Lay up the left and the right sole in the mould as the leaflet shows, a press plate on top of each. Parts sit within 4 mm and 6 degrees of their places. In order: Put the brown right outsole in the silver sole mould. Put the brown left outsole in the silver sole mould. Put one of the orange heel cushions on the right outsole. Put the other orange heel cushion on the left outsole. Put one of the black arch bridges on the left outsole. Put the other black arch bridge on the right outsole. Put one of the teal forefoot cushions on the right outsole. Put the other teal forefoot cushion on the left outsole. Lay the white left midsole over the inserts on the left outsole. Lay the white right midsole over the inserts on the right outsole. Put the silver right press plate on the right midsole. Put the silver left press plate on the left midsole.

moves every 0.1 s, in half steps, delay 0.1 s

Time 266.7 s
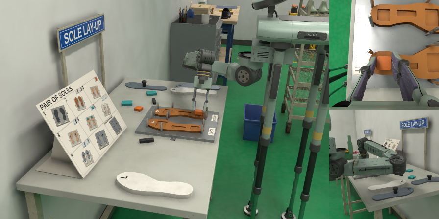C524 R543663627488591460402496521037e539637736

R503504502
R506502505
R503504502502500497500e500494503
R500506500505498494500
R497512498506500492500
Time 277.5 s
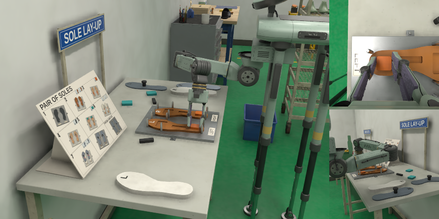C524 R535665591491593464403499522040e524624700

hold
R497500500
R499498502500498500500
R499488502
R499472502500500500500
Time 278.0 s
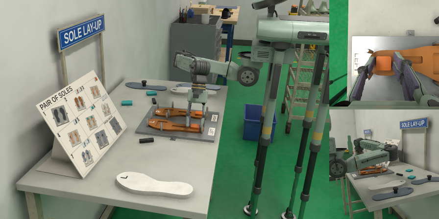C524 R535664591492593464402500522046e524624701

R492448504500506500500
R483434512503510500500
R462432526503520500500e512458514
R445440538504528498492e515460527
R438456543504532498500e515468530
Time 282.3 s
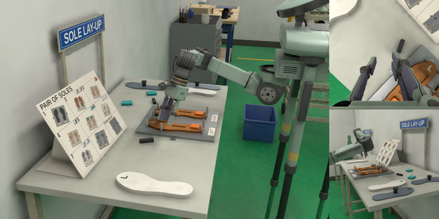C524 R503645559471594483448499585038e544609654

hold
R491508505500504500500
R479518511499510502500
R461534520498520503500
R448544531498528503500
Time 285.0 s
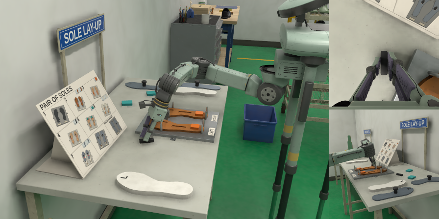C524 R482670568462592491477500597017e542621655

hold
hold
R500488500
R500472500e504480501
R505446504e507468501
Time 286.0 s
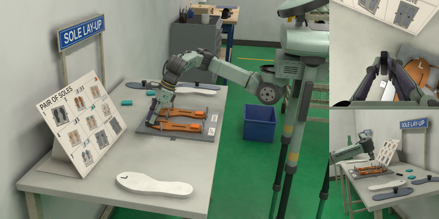C524 R492650575460591494490502600017e549610662

R583504560496532499500
R583516560494532501500
R580524557494530501500
R570526550494526501500
R550522537497520500500
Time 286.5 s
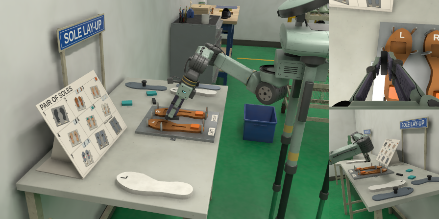C524 R514653591457590501518508598017e560609677

R530514523500512500500e519496518
R514508511
R505504504
hold
hold
hold
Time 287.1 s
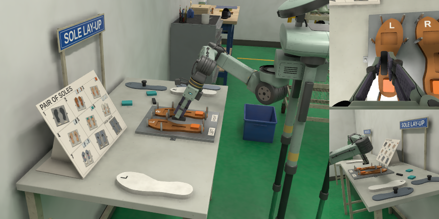C524 R517655593457590502522508597017e562609679

R500514503
R499528504
R500538503
R502538501
R500528500
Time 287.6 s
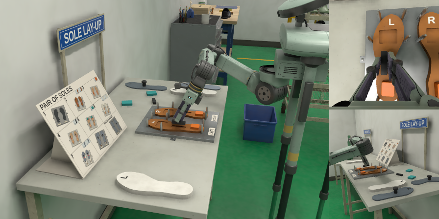C524 R517662594457590502522508597017e562612680

R500516500498500499500
R503506502
R506500505
R504502501504500498500
R501504498508500496500
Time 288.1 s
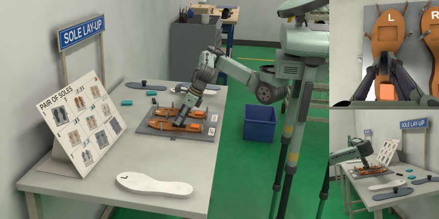C524 R517664594458591503522507597017e562614681

R497508498511500493500
R497510498511500493500
R497506498e491488485
hold
hold
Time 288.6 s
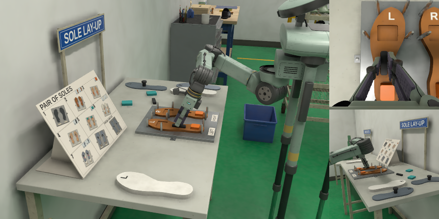C524 R517665594462592509522500598017e559611677

R500502500500500500510
R500502500500500500509
R500500500
R500496500
R500486500
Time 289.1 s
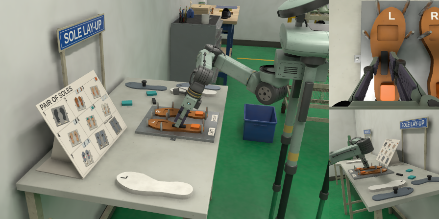C524 R517665593462592509522500598026e559611677

R499472502
R493452515497506500500
R488440531496512499500
R478448557493522499500e535488530
R472468575493530499512e542496540
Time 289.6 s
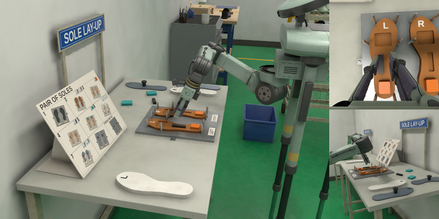C524 R514653600463592509530503595026e563608680

R468484587493534499500e542504540
R468494584493534499500e537508534
R468498584494536498500e533506529
R469500582497534498500
R470502581497534498500
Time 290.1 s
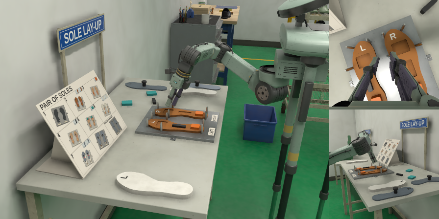C524 R506651622468594514558508581034e573609689

R470504583498536499500
R470506583500536497500e517502514
R470508581500534497500e514496508
R470510581502534497500
R471512579504534498500
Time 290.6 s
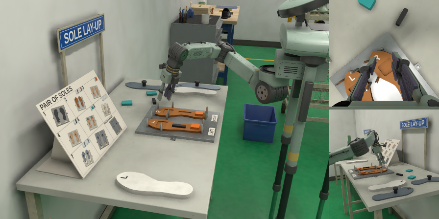C524 R498653644477595522581506558038e577610692

R472514577504534498500
R472516577507534498500
R471518576507532498500e492496494
R472518575508532499500
R475516572508530499500
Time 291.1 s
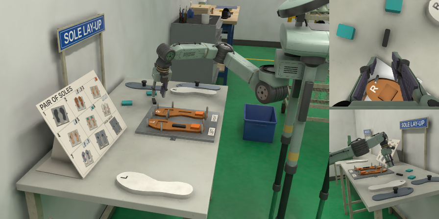C524 R491657664487594532595502531038e575611691

R479516560508526499500
R484514543507518501500
R489508527506512499500
R496502512
R498500503
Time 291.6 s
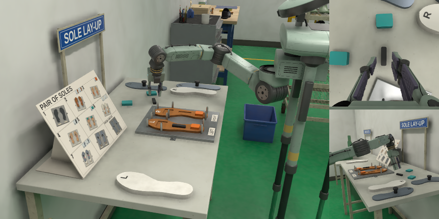C524 R487660675494592538599500516038e572612689

hold
hold
R499508502
R498516506
R499530512
R498538516e505512507
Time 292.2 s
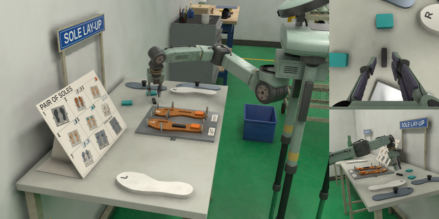C524 R487663676494592539599500517038e572614690

R498538516
R499526512502500501470
R498516506
R499508502
R500504500
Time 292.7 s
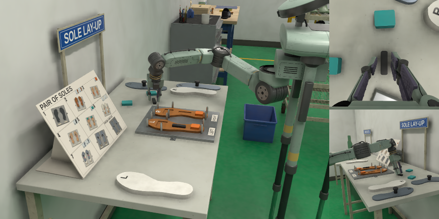C524 R486670679493592539599500516027e573616691

hold
hold
hold
hold
R500486500
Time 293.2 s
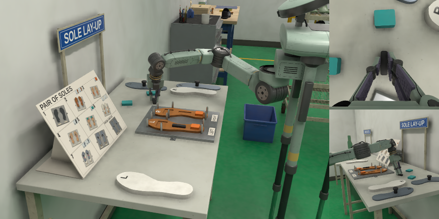C524 R486670679493592539599500517017e573616691

R500470500
R505446494498496499500
R513428487498490499500
R529424469497476498500e525462504
R544432450497464495500e535464510
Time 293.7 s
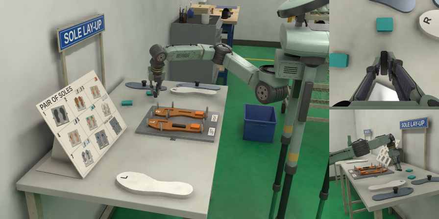C524 R489656675491592537597500525017e576610691

R555452436495454493500e542472515
R559476432496448492500
R563492430498446493500
R563500430497444495500
R560506430498446496500e532512520
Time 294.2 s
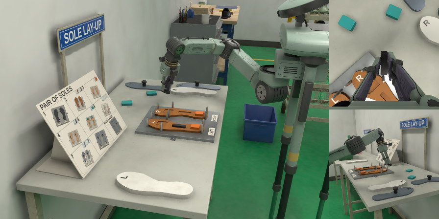C524 R504649658480594529576496565017e586607696

R561512428500446497500e529512518
R561516428501446498500e523516516
R560520430503446500500e519520515
R559522434504450501500
R551520441504456501500
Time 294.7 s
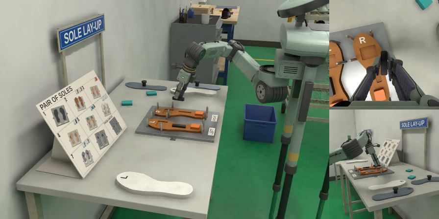C524 R522653638467593518533493594017e592611700

R537516456503466500500
R523512474501480498500
R511506486500490500500
R504502495
hold
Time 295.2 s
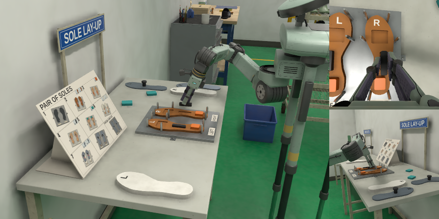C524 R526655633465592515520492598017e593614701

hold
R498514499
R498528499
R500538500e500512503
R500538500e502512504
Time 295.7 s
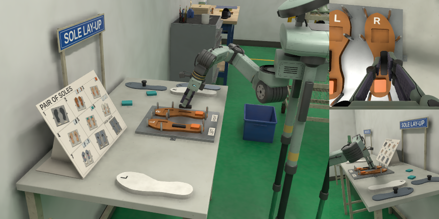C524 R526660633465593515520492598017e592616701

R500528500
R500516500
R497506498
R495500496
R496502499496500502500
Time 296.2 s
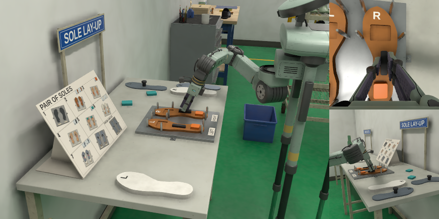C524 R525664633465592515520492598017e592617701

R499504502492500504500
R502508504491500505500
R502510504491500505500
hold
R502506501497500500500
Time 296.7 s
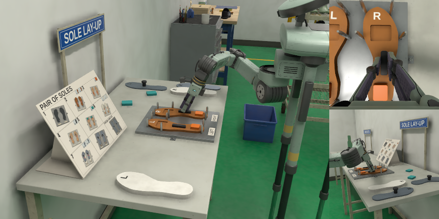C524 R525665633461592508520500598017e596623704

R500504500
hold
R500504500500500500510
R500504500500500500509
hold
R502502501
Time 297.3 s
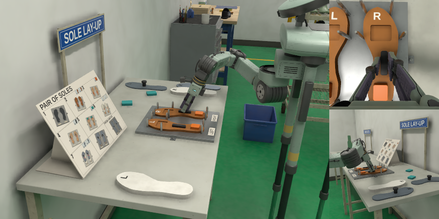C524 R525665633461592508520500598025e596623704

R502498501
R502486501
R498470503
R489448517500508500500
R479436534498516499500e508464496
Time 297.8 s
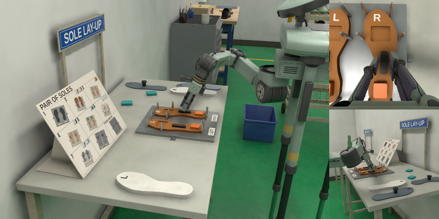C524 R525659635461592509522500597026e597620704

R465448554496524499500
R456470572494532498540
R452488581496538499540
R450494580496538499540
R451498579497536500540e497494498
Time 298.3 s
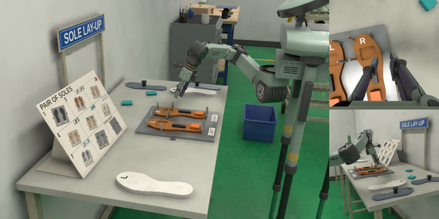C524 R515651651466593514546504589035e598617704

R451500579498536499537e494486495
R454504575500536500500
R454506575501536498500
R452510577501536498500
R454512575503536500500
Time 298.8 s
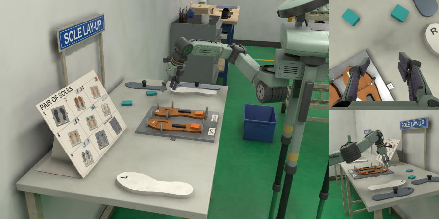C524 R502652671474594522572504569076e594615702

R454516575504536501500
R454518575506536499500e464496484
R454520575506536499500e461496482
R455520574507536501500
R457522571507534501500
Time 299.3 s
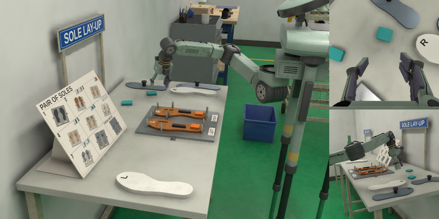C524 R490656692484593532591501541076e584615698

R462520562507530501500
R471516543507522501500
R482512526506514502500
R490506513
hold
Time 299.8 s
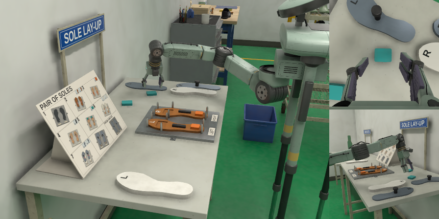C524 R483661704492592539598500521076e577617694

hold
hold
R499506504
R497516508
R496530512
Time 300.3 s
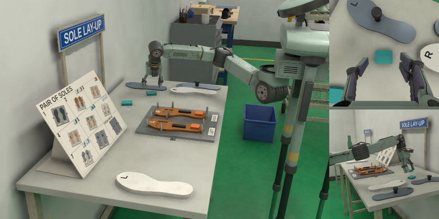C524 R483662705491591540598500522076e577618694

R496538515500498500500
R496536515e502514504
R497528513500500500468e502504501
R498516506e500504500
R499508502
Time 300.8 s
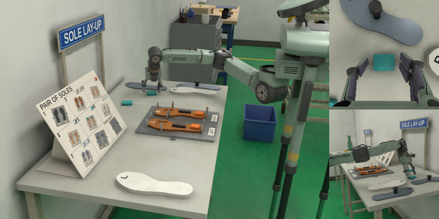C524 R482670708491591540598500522072e577621695

hold
hold
hold
hold
hold
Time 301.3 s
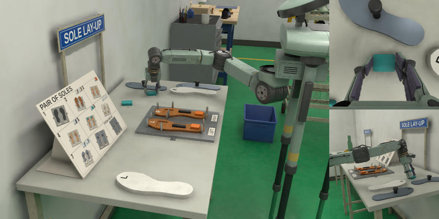C524 R482670708491591540598500522055e577621695

R500486500
R501468498500498500500
R504442485498492499500
R510428467497486498500
R519434446495478496500
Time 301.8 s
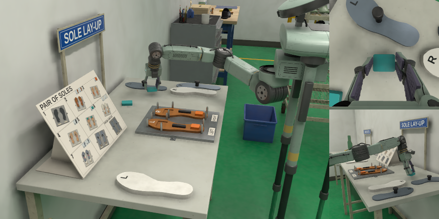C524 R483658703489592538596500529055e577617694

R523446429494470495500e522470504
R525464423494466495500e525476507
R526472421492464497500e524486508
R527480420492464497500e521494509
R526484419494464498500e517498508
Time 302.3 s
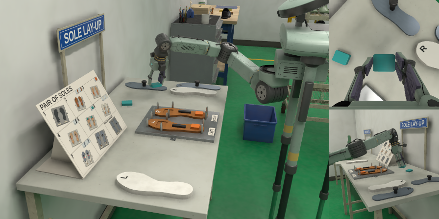C524 R489650685482594529584499555055e584612696

R527488417496464499500e514502508
R527494420496464499500e512504507
R526500421496464499500e508508506
R524504417496462499500e503512505
R524510420497464500500e503512505
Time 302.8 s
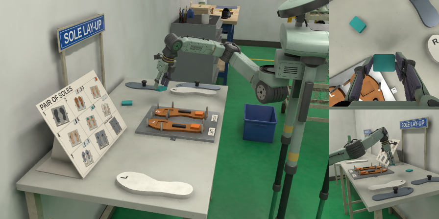C524 R496648664474595519561501579055e587613698

R526514419498462503500e503514505
R527516420498464503500
R526518421499464504500
R524522424499466504500
R521524430499470504500
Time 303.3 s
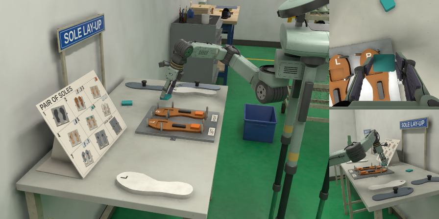C524 R503652643466593509532503595055e586617699

R515518451500478503500e493510499
R509512469500486503500e497504500
R504506485
hold
R500500500
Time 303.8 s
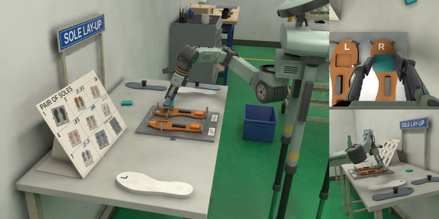C524 R505655635463593505521503598055e585619699

hold
R500498500500498500500
hold
R500500500
R500504500
R500514500
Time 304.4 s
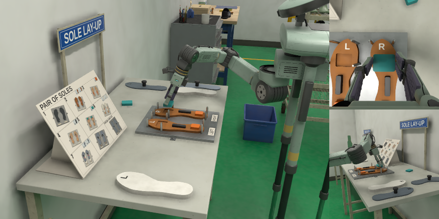C524 R505656635463593504520503598055e585619699

R500526500
R500536500500502500500
R498538499
R498528499
R500516500
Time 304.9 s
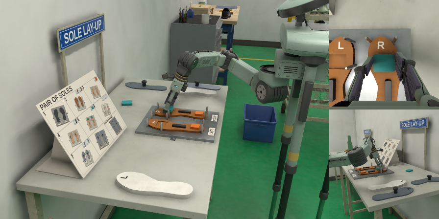C524 R505664635463593505521503598055e585624700

R499506504
R497502508
R496502505502500501500e503492500
R499504502505500504500
R500512500506500505500
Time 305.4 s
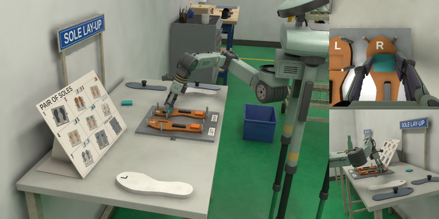C524 R505664635462592506521502598054e585623700

R500518497505500504500
R498526499
R494532501501500498500
R496532502
hold
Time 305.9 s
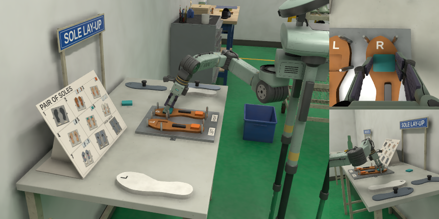C524 R505665635459591509521500598055e585623700

hold
R497518500498500499507
R499508502498500499510
R500506500498500499508
R500502500
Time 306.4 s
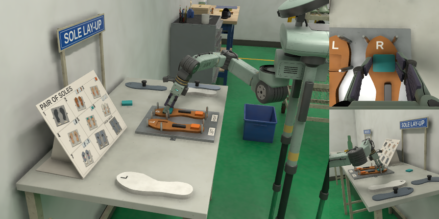C524 R505666635460591509521499598062e585623700

hold
R502498501
R502486501
R500470500
R498442499e499470494
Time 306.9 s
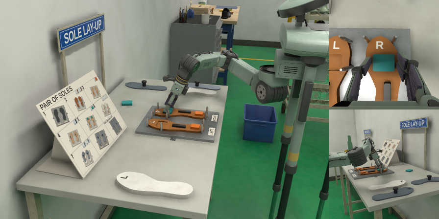C524 R505663635460591509521500598063e585622700

R495422503498506499500e495452486
R479420517498524496500
R461436533496544492513
R443464544496558492500
R428488550498564493500
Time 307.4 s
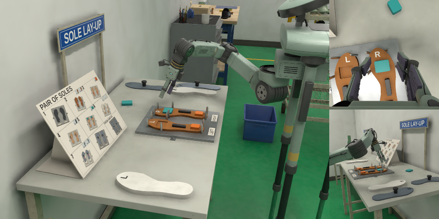C524 R498646641468593516547501588069e579610694

R417508554501566496500e440482453
R410520554501562498500e438488449
R407528554504560501500e433502445
R407532551506556502500e428512439
R407538547508550503500e429518435
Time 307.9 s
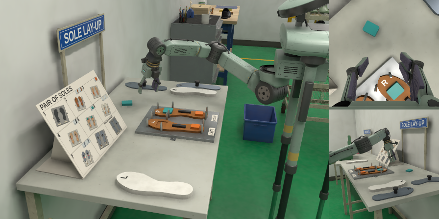C524 R474650655484594531587498550076e562609679

R406540546509548505500e430522425
R410540544508542506500e430528420
R422536538508536506500e437532418
R442528528508526506500e455524431
R462520519506516505500
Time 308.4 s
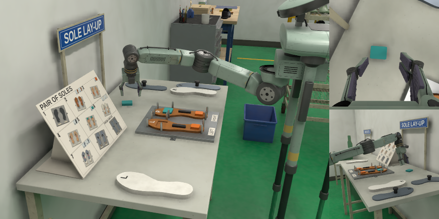C524 R454659665495592540599499515076e545616658

R483510509
hold
hold
R500500500502500501500
hold
